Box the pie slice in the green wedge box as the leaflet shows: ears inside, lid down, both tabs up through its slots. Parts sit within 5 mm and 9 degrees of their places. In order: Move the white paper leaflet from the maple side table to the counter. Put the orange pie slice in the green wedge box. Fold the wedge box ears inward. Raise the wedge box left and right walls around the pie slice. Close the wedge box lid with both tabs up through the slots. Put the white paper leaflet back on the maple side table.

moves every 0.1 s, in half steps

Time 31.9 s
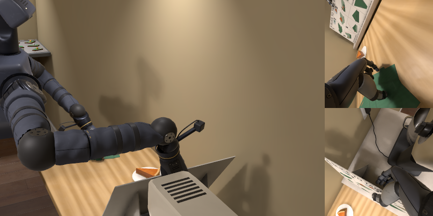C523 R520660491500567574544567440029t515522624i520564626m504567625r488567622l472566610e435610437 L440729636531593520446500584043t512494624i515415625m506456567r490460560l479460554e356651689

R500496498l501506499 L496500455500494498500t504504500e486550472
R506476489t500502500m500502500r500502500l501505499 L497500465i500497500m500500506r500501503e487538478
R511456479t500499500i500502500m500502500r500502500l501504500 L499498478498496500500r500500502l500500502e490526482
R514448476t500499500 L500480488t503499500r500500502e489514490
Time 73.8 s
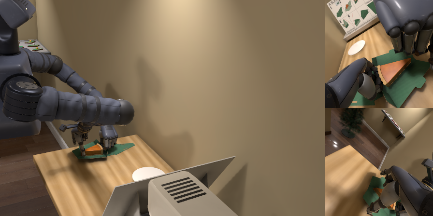C523 R418719631506600504449500586071t515488623i515605624m507543574r490540566l478539560e471636551 L443731648485598492450500587000t517460606i519449608m506457574r490460566l479461559e378640691

L500500498l500500497
Lm500500497r500500497
L504498503t501498499m500500497r500499498l500499498
L509494505r500499498
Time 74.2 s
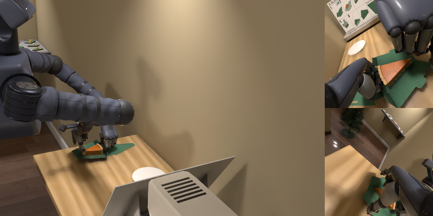C523 R418719631506600504449500586071t515488623i515605624m507543574r490540566l478539560e471636551 L444731648485598492450500586000t517460606i519449608m506456570r490459562l478460556e378641691

L519484507503500492500m500500498r500499498
L529476510509500483500l501500499
L534468513513500478500
L532466515513500478500
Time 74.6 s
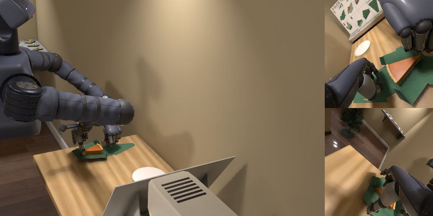C523 R418719631506600504449500586071t515488623i515605624m507543574r490540566l478539560e471636551 L451725651497600498450500586000t518460606i519449608m507456568r490459561l479460555e377638692

L521478509508500485500
hold
hold
Lt500499499
R498502500
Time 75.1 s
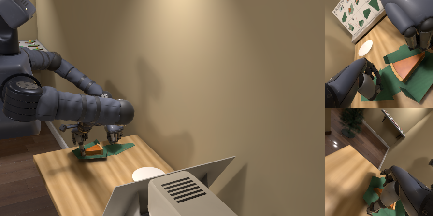C523 R418719631506600504449500586071t515488623i515605624m507543574r490540566l478539560e471636551 L453724652501600501450500587000t517461606i519449608m507456568r490459561l479460555e377637693

R496518499e492526497
R494536501e487548490
R498540502e484554488
R502532502t500509501i500496501e486548486
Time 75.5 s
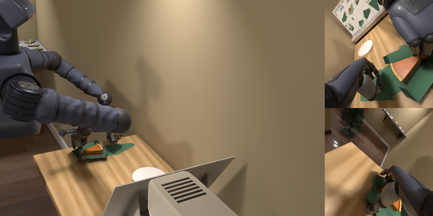C523 R417725631506600504449500586071t515488623i515605624m507543574r490540566l478539560e469644549 L452724652501600501450500586000t517461606i519449608m507456568r490459561l479460555e377636693

R502518502t500517502i500489502e491528491 Li500501499
R502506500t500516501i500488501e496510497
Rt500503501i500495502
Rt499502501i500493502m500500499r500501498l501501498
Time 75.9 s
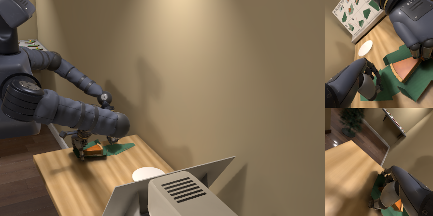C523 R418727631506600504449500586057t515499625i515599626m507543574r490540566l478539560e468647548 L452723652501600501450500586000t517461606i519449607m507456568r490459561l479460555e377636693

Rt499506501i500490502m500500497r500500497
R500498500t500510502i500488502r500500497l501500497
R500496500t501510501i500496500m500500497r500500497l501500497
R500496498t502508501m500500497r500500497
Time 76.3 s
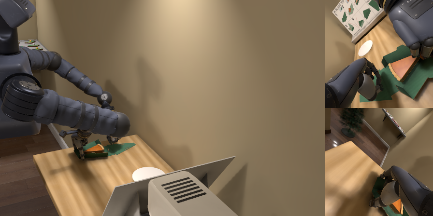C523 R418726632506600504449499586046t514504626i515588628m507543570r490540562l479539556e468647548 L452724652501600501450500586000t517461606i519449607m507456568r490459561l479460555e377636693

R500496498m500500497r500500497l500500498
R500494498i500499500m500500497r500500497l500500498
R500494498m500500497l500500498
R500494498t500502500m500500497r500501497l500501498
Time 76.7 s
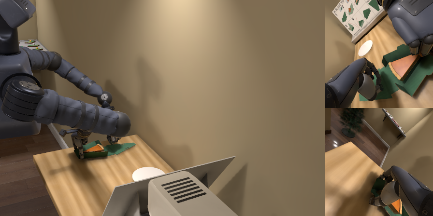C523 R418725631506600504449500586042t516508626i515585628m507543567r490540559l479540554e469646548 L452724652501600501450500586000t517461606i519449607m507456568r490459561l479460555e377636693

R500494500m500500497l500501498
Rt499502500m500501498
R500496500r499501499l500501499
R500496500m500501499l500501499
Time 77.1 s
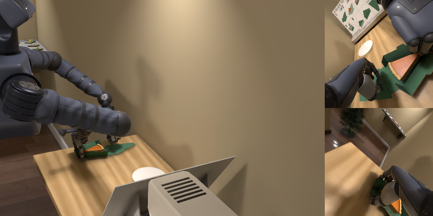C523 R418724631506600504449500586041t515508626i515585628m507544564r490541557l478541552e469646548 L452724652501600501450500586000t517461606i519449607m507456568r490459561l479460555e377636693

R500496500m500501499r500501499
R500496500502498500500t500501500r500502499 Lt500498499
R500496498
R500498498
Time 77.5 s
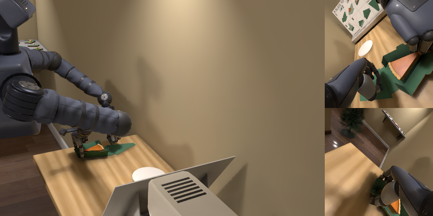C523 R418724631506600505448499585041t515509626i515585628m507545563r490543556l478542551e469645547 L452724652501600501450500586000t517461606i519449607m507456568r490459561l479460555e377636693

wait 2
R500498500t501501500
Ri500503499
hold
R498500498502500502500i500502499
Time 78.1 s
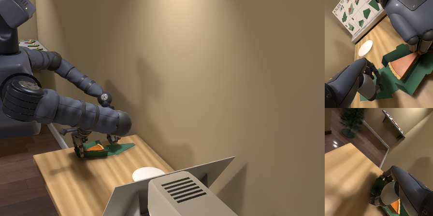C523 R418723631506600505448499585041t516509626i515584629m507545563r490543556l478542551e469645547 L452724652501600501450500586000t517461606i519449607m507456568r490459561l479460555e377636693

Rt500502500i500503499 Li501502499
Ri500503499
R500502500i500503499 Li500502499
Ri500503499
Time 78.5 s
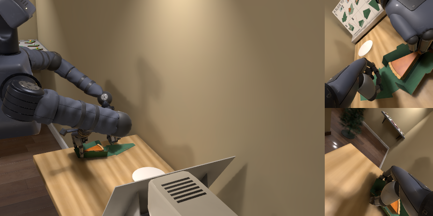C523 R418724631505600506448498585040t516509626i515583629m507545563r490543556l478542551e470646547 L452724652501600501450500586000t517461606i520449607m506456568r490459561l479460555e377636693

R500504500i500503499
Ri500504499
R500502500t499501500
R500502500
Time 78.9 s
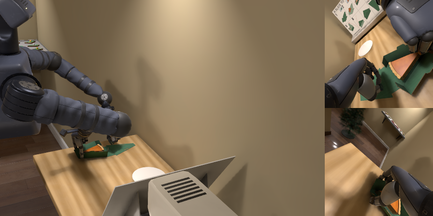C523 R418724631505600506448498585039t516510626i516583629m507545563r490543556l478542551e469646547 L452724652501600501450500586000t517461606i519449607m506456568r490459561l479460555e377636693

R500502500502500500500i500503498
R500502500t500501500
R500502498i500500499
R500502498t500503499i500497499
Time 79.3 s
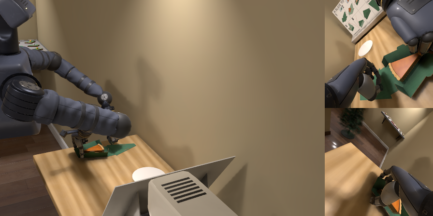C523 R418725631505600506448497585041t515510626i516586627m507545563r490543556l478542551e469647546 L452724652501600501450500586000t517461606i519449607m506456568r490459561l479460555e377636693

Rt500504499
Ri500495499
Rt500507499i500493499
R500500500t500509499i500491499
